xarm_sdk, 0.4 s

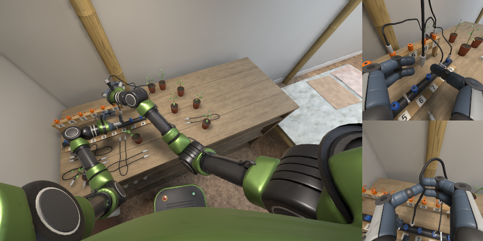R 660 279 1180, 86 40 -31, 45 -88 12, 0, tips 0 -6 130, 12 7 131, -12 8 131. L 591 300 1031, 85 -43 -31, -48 -87 -9, 27, tips 0 23 130, 12 -22 131, -12 -22 130. Base. Camera 101 -7 1708, 50 -7 -86, -13 -99 0
right.set_servo_cartesian([659.9, 279.0, 1179.6, 158.6, -70.5, 47.6])
right.set_gripper_position(0)
right.move_thumb(0.0, -6.0, 130.3)
right.move_index(11.5, 7.5, 131.1)
right.move_middle(-11.5, 7.6, 131.3)
left.set_servo_cartesian([591.4, 299.6, 1030.8, -164.4, -71.4, -43.5])
left.set_gripper_position(183)
left.move_thumb(0.0, 22.7, 129.5)
left.move_index(11.5, -21.7, 130.9)
left.move_middle(-11.5, -21.5, 130.4)
base.move(0.0, 0.0, 0.0)

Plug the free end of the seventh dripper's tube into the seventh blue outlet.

right.set_servo_cartesian([660.0, 279.0, 1179.8, 158.5, -70.5, 47.6])
right.set_gripper_position(1)
right.move_thumb(0.0, -0.1, 126.4)
right.move_index(11.5, 2.7, 128.7)
right.move_middle(-11.5, 2.5, 129.2)
left.set_servo_cartesian([612.4, 290.3, 1025.8, -164.4, -71.3, -43.4])
left.move_thumb(0.0, 23.1, 129.4)
left.move_index(11.5, -21.8, 130.9)
left.move_middle(-11.5, -21.6, 130.3)
